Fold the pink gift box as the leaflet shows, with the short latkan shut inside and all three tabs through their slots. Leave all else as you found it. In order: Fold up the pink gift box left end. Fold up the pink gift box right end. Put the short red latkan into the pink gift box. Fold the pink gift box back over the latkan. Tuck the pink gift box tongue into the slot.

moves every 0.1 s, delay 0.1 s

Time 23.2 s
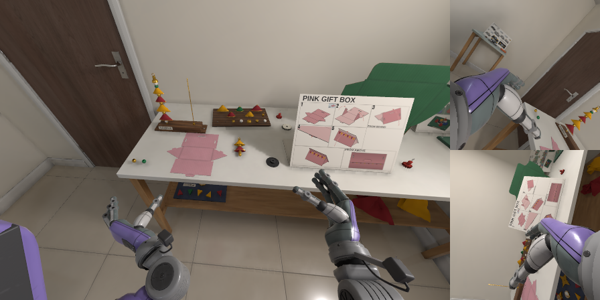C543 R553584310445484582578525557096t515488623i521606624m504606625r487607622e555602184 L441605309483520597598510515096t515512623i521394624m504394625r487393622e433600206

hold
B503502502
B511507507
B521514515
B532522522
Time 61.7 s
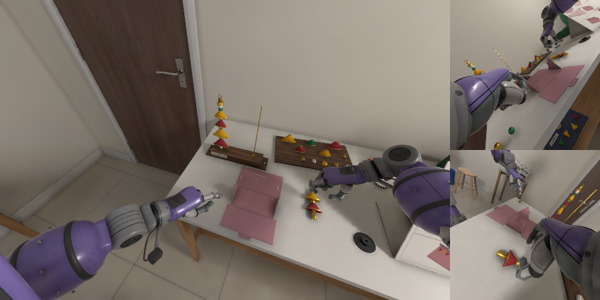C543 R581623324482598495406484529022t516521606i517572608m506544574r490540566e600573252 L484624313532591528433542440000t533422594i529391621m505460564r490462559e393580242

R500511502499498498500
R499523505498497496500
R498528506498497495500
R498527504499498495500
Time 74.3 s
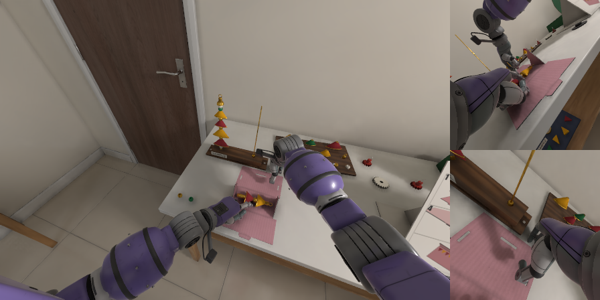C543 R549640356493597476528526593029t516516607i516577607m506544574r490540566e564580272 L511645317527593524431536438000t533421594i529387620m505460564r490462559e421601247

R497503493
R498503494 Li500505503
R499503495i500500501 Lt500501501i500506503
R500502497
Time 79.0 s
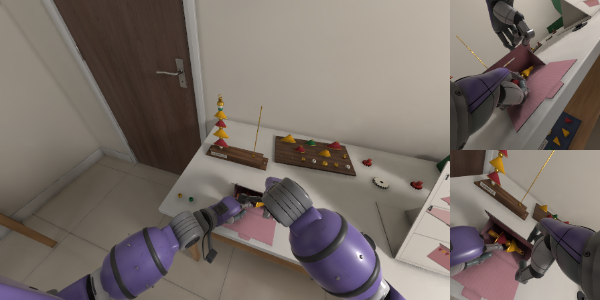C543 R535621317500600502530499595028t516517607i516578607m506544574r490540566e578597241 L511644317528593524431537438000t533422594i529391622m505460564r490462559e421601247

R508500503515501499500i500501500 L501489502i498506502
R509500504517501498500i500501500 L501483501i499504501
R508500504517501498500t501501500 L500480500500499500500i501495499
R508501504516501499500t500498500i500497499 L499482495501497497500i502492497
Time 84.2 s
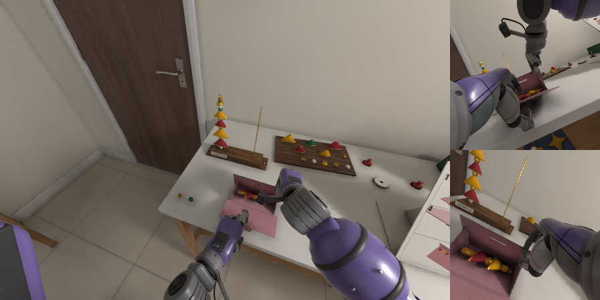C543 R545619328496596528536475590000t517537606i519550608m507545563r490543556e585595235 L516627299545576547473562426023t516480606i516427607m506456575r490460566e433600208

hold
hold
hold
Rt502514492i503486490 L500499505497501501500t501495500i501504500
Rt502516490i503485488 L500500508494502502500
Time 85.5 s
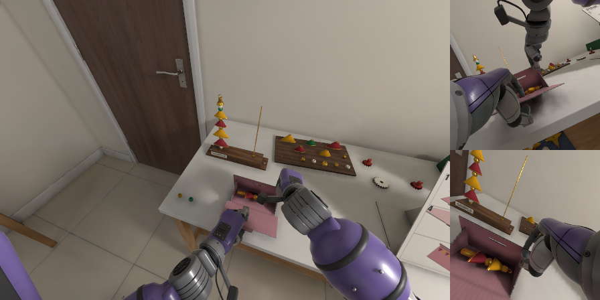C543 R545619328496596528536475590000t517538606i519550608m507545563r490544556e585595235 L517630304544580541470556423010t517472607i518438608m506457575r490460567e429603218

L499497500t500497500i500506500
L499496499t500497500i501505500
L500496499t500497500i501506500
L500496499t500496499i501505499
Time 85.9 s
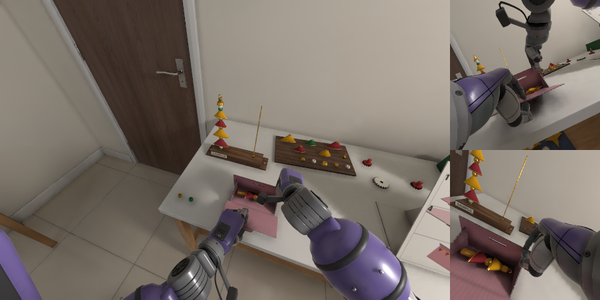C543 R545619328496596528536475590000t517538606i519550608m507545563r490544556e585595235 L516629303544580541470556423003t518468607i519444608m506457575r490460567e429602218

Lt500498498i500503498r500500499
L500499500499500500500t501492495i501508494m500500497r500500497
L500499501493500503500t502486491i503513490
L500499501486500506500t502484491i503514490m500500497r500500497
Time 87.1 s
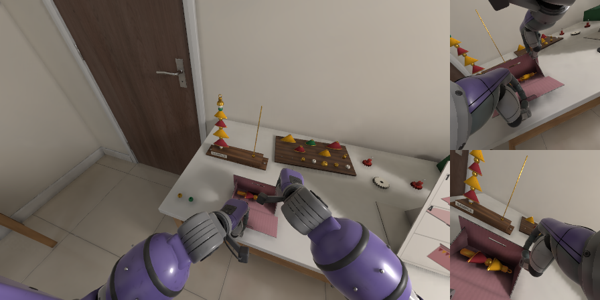C543 R545618328496596528536475590000t517538606i519550608m507545563r490544556e586595235 L516628302527596497464508407000t518463606i520451606m507456566r490459558e430605244

R496503491509500496500 L499501499511501489500
R496504490510500496500 L499500500512501487500
R496505491510500496500 L501499502509502487500m500499499r500499499
R496506491510500496500 L502499505504502487500
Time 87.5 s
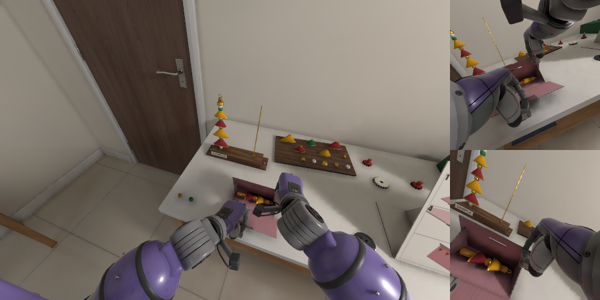C543 R544619325501592538534464587000t517538606i519550608m507545563r490544556e586597230 L516629303539592507464522409000t518464606i520451606m507456563r490458556e425603238

R496506492509500497500 L503497508499503488500
R497505493508499498500 L503495510495503490500
R498504496 L504492512490502495500
R499502498502500499500 L505491513486501499500
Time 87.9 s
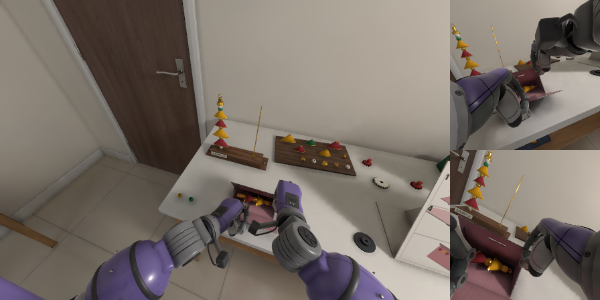C543 R543620323504586550532451581000t517538606i519550608m507545563r490544556e585598223 L518627305554584506465529411000t518464606i520451606m507455563r490457556e420601240

L506490514485501501500
L506492515485501502500
L506493514486501503500
L506494513487500504500t502483488i502511494e511495531
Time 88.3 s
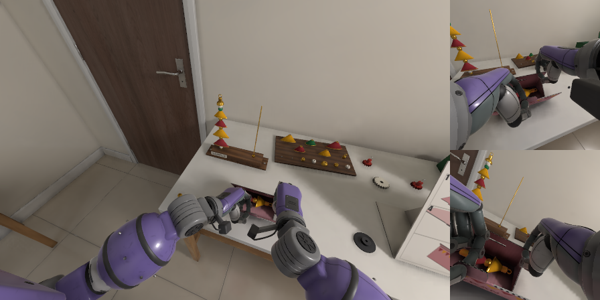C543 R543620322505585552532449580000t517538606i519550608m507545563r490544556e585599222 L520624310554584488464510407000t518464606i520451606m507455563r490457556e422600253

L505496511489500503500
R499501500 L504497509491500503500
L502499505495500502500
L501499502
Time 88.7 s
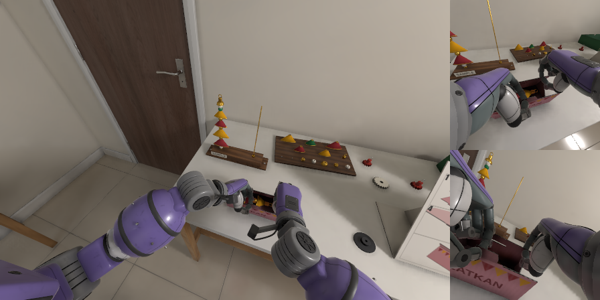C543 R543621322505585552532449580000t517538606i519550608m507545563r490544556e585599222 L521622314550583475464493407000t518464607i520451607m507455563r490457556e426598264

hold
hold
Rt502518488i504482485 L500501500t503481486i503512492
R499501500498500501500 L500502500
R500501501494499503500 L500503500
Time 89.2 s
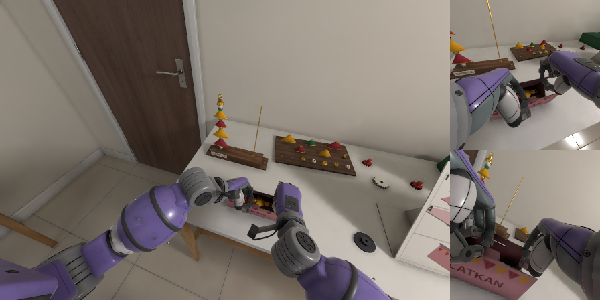C543 R543621322505586552532450580000t517538606i519550608m507545563r490544556e585599222 L522622315549583473464492407000t518463607i520451607m507455563r490457556e427598265

R500501502489499506500t502519488i504482485 L501503500499500500500
R500500503485499508500 L501503500
R500500503483499510500e507492520
R500500503482499510500 L500503500
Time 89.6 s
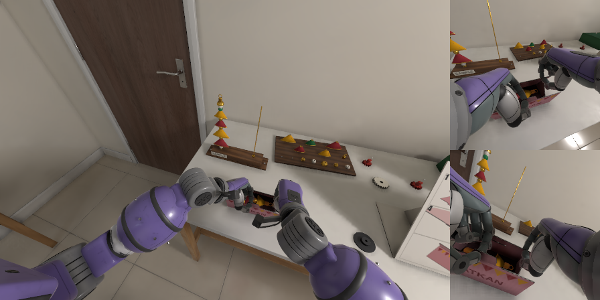C543 R543621322497593537535466588000t517537607i519550608m507545563r490544556e586597226 L522622315549583474464492407000t518463607i520451607m507455563r490457556e427598265

R500499504482499509500
R500499504487499506500
R500498504492499504500
R501497504496500502500
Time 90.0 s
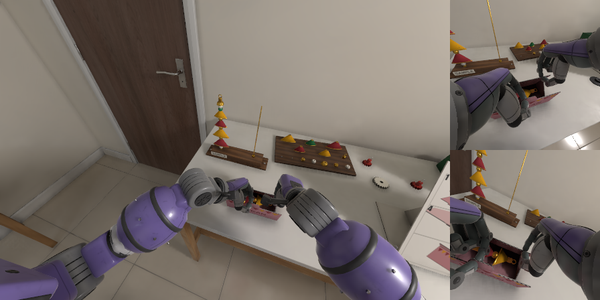C543 R543621323486598517536488593000t517536608i519551608m507545563r490544556e588595234 L522622315549583473464492407000t518463607i520451607m507455563r490457556e427598265

R501497504499500500500t503521485
R501497504503500497500
R500498503507501494500
R499499501506501495500
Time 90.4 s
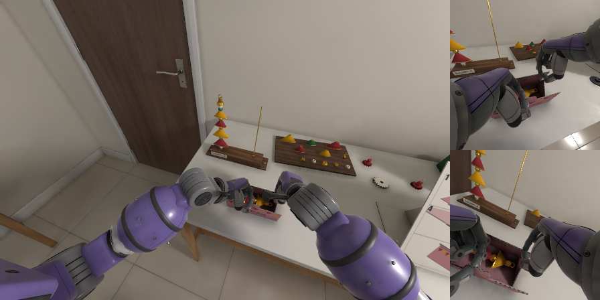C543 R543620325488598519536487592000t517536607i519550608m507545563r490544556e587594235 L522622315549583473464491407000t518463606i520451607m507455563r490457556e427598265

hold
Lt503481485i502512493
hold
hold
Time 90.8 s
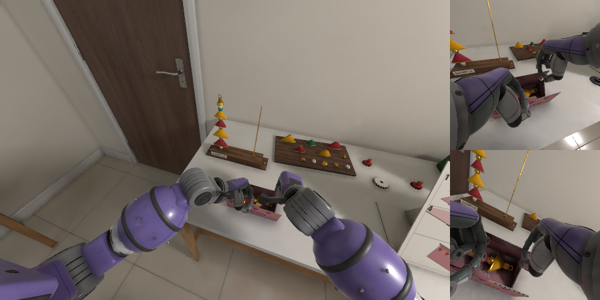C543 R544620325492597523536481592000t517537607i519550608m507545563r490544556e587595235 L522622315549583473464491407000t518463606i520451607m507455563r490457556e427598265

hold
hold
Le494494507
Le487488515
Le484483520
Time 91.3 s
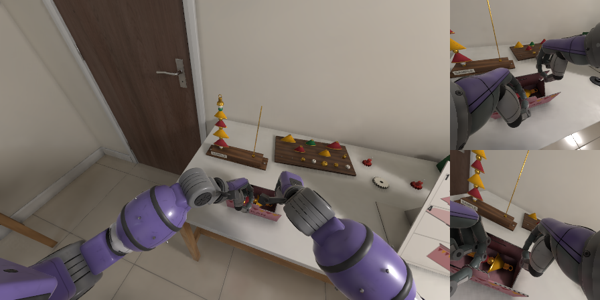C543 R544620325492597523536481592000t517537607i519550608m507545563r490544556e587595235 L522622315549583473464491407000t518463606i520451607m507455563r490457556e426597266

Lt503482488i502511494e486483520
L502501499504498499500t501491495i500505498e491490509
L504499498508495498500t500501500i500501500
L505499497513496498500i500499500
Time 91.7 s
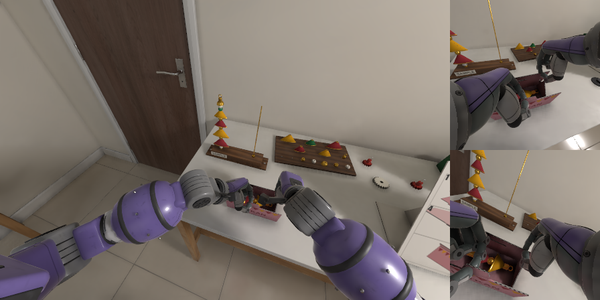C543 R544620325492597523536481592000t517537607i519550608m507545563r490544556e587595235 L522622315550583477466495406000t517464606i520451607m507455563r490457556e421591273

R499501499 L505499499517498499500t500502500i500498500
L504499499519499499500t500502499i500497500
L503500499519499498500t500504499i500496500
L504499500519498499500t500509501i499487500m500501505r500502504
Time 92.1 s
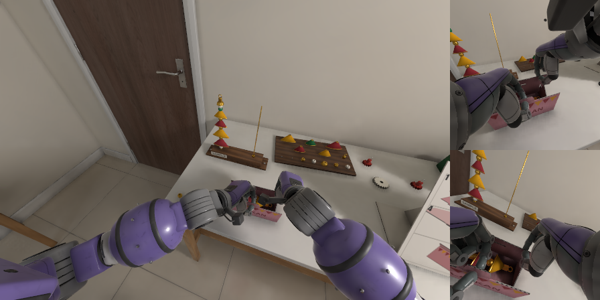C543 R543619325491597523536481592000t517537607i519550608m507545563r490544556e587595235 L524622315552585499469518407000t517466606i519448607m507455563r490457556e421595265

L505498500519498499500t500515500i498483500m500502507r500501505
L506497500519498499500t498519501i497481501m500501509r500501505
L506498500519497499500t497521504i497483502m500500506r500501506
Rt503520486i504482486 L506497499519497500500t497518506i498488503m500499504r500501505e513512471
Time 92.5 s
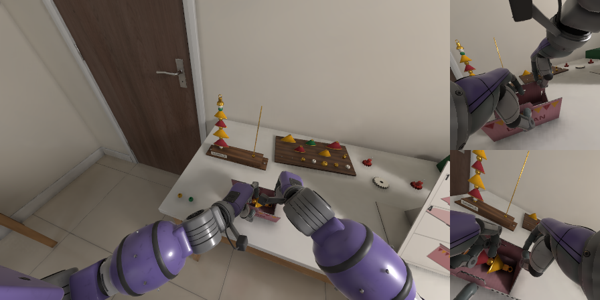C543 R543619325492597523536481592000t517537607i519550608m507545563r490544556e587595235 L526621316553581523472543414026t516484607i517429608m507457571r490458561e424600255

L505497499519496500500t498512505m500499502r500501504e515511469
L505496499519495499500t498505503m500500502
L506496499519495499500t497500502
L506496499519495499500t498497502e527508461
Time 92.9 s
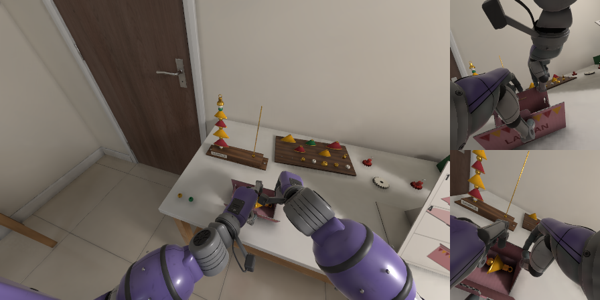C543 R543619325492597523536481592000t517537607i519550608m507545563r490544556e587595235 L528619316552572547477564427046t513499613i516420610m507457574r490460565e430605242

L505496499518496499500t500495502e525505468
R500501500499500500500 L504496499516496499500t503495501e518502479
R501501501 L505496498515496498500t503495500e511501492
R501501501498500501500 L505496501513497498500t503495500e505501505
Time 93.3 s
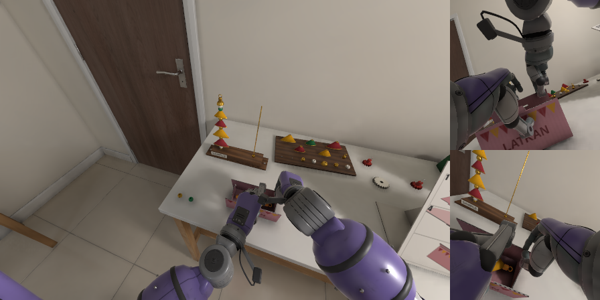C543 R543619325492597523536482592000t517537607i519550608m507545563r490544556e587595235 L530617317549558565481580443041t513494615i516420610m507457574r490460566e439607229

L505497506510498499500t502496500
L505498512505498499500t502496500
R501501501498500500500 L505500514e502501522
L506502515t501497499e500501523
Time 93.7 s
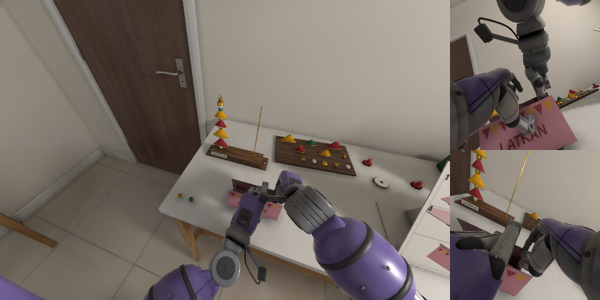C543 R543619325491597522536483592000t517537607i519550608m507545563r490544556e587595235 L532615320548549573485586452037t515490615i516420610m507457574r490460566e441608232

L505505514e502500518
R500501501498500501500 L504505512e505500511
R501501501 L504505510t500499500
L503505508
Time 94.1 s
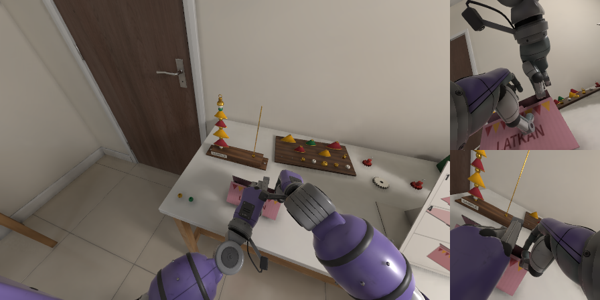C543 R543619326490598519536485592000t517537607i519550608m507545563r490544556e587594236 L534617325548549573485587452035t516489614i516420610m507457574r490460566e442608240

L502505506
L501504504t499500500
Lt498500500
Lt497500500
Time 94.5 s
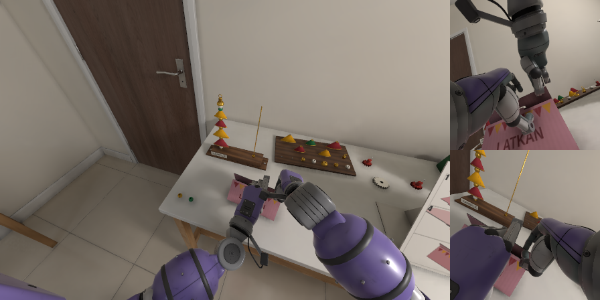C543 R544619326490598519536485592000t518537607i519550608m507545563r490544556e587594237 L534619327548549573485586452035t516488614i516420610m507457574r490460566e443608242

hold
Lt497500500
Lt497500500
Lt497501499
hold
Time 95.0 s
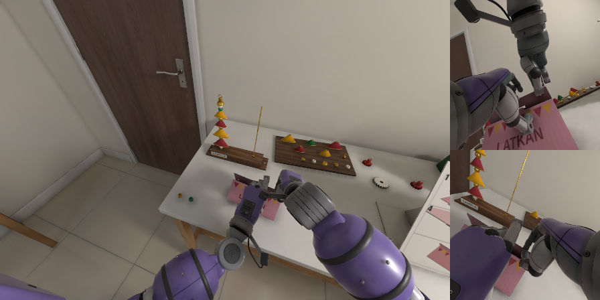C543 R544619326491598519536485592000t518537607i519550608m507545563r490544556e587594237 L534619327548549573485586452034t513488613i516420610m507457574r490460566e444608242

R500501499501500500500 L499502500t498502500
R499502498502500499500 L499503499t498501500
R499502497502500499500 L499503499
R499502497502500499500i504483487 L500503499
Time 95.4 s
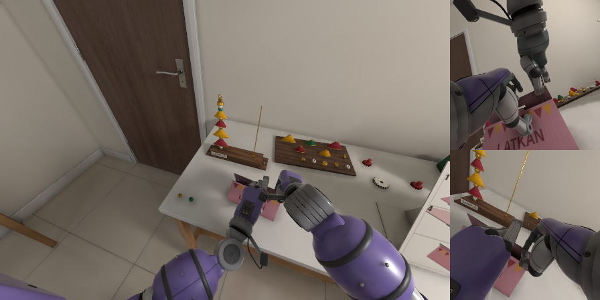C543 R543619325491597521536483592000t518537607i519550608m507545563r490544556e586595236 L534619327548549573485586452036t511489612i516420610m507457574r490460566e443608242

R499502498502500499500 L500503499t499502500
R499502498502500499500
R499502497504500498500 Lt500502500
R498503496506499496500 L500501500t501502501
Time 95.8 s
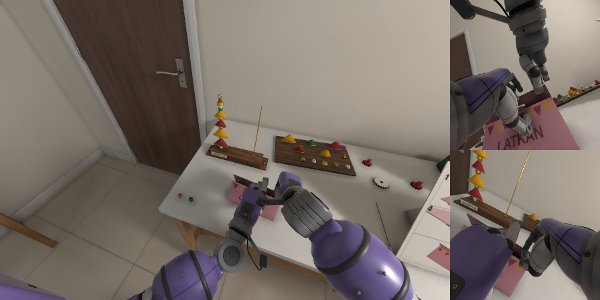C543 R543620325493597524536479591000t518537607i519550608m507545563r490544556e586595234 L534620326548549573485586452036t510489612i516420610m507457574r490460566e443608242

R498503495508499496500
R497503494509500496500 Lt501503501
R497503495509500495500e500503488 L501501500t501502500
R498503496509500495500e500502490
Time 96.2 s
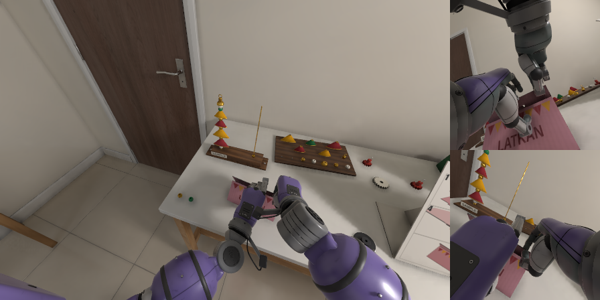C543 R542620323499594535534468588000t518537607i519550608m507545563r490544556e586597230 L534620326548549573485586452036t511489613i516420610m507457574r490460566e443608242

R499503496508500496500 L501501501501500500500t501502500
R498503496507500497500 L500501501
R498503497505500498500 Lt502502501
R498502497503499498500
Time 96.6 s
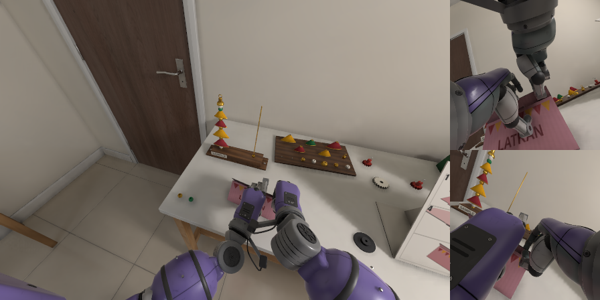C543 R542621322505589546532455584000t518538606i519551608m507545563r490544556e585598226 L534621326548548573485587453037t512490612i516420610m507457574r490460566e443608242

Lt502503501
hold
R499502499500500500500
hold
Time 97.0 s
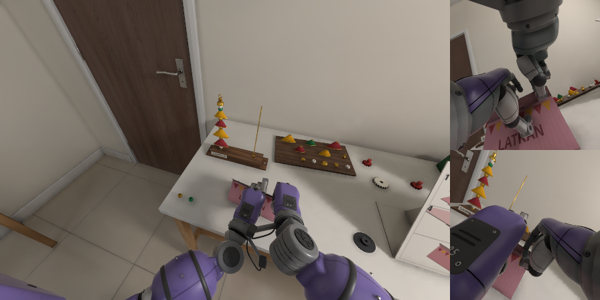C543 R542621322506587548530452582000t518538607i519551608m507545563r490544556e585598224 L534621326548549573485587453037t512490612i516420610m507457574r490460566e442608242

Lt501503500
hold
Rt501513492i503488492 L500498499
Rt500503498i500497498 L497490494
Rt500499500i500501500 L490483491499501501500t501500501
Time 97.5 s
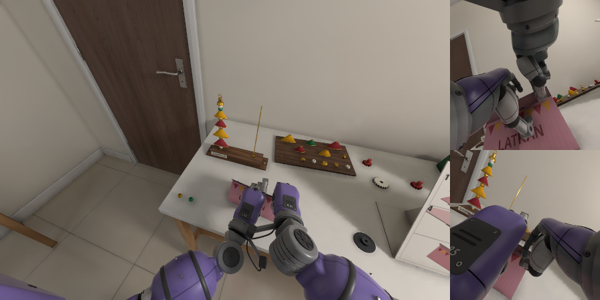C543 R542621322506587549531452582000t518538607i519551608m507545563r490544556e585598224 L533620326548549573485587453039t513492612i516420610m507457574r490460566e442608242

Rt500498500 L478479496496502503500t502497500
R500498499t500497500i500502500 L468478504494503505500t502495497
R499491496t500497500i500502500 L465479511494504505500t501495497e464491509
R498483493t500493500i499509500m500499503r500499502 L466482514493504506500e449483535
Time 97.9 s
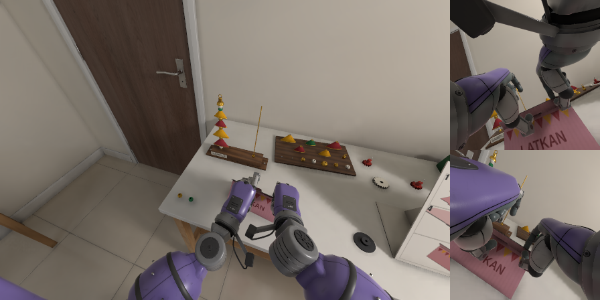C543 R541621321506587548531452583000t518536606i519553608m507545563r490544556e585598224 L524612325548555568479583448035t515489611i516420610m507457574r490460566e437607235

R506478492t499489500i498513500m500499507r500499505 L463484516492504507500t500499499e442472547
R521475491500501500500t499491501i498512500m500498507r500499505 L459483517490505508500
R535477492499502499500t500496500m500500506r500499505 L460484517490505508500
R541481493499503499500m500500505r500499505e531479491 L464486515491504507500
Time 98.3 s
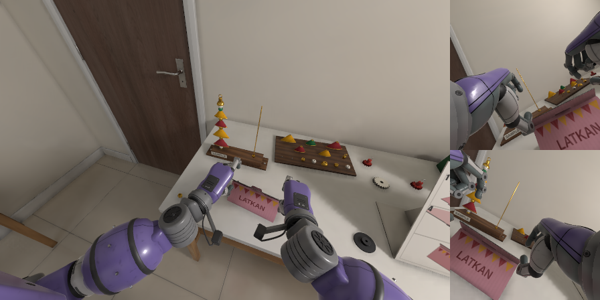C543 R547611317506587548531452582014t517525607i517566608m507543570r490542561e589596223 L508605331545568558467573440034t515487609i516420610m507457574r490460566e414596252

R541483494499503499500r500498504 L471488513493503505500
R536485495499502499500r500499503 L478490510495502504500
R529488496499501499500 L486494506497502503500
R522491497499501499500
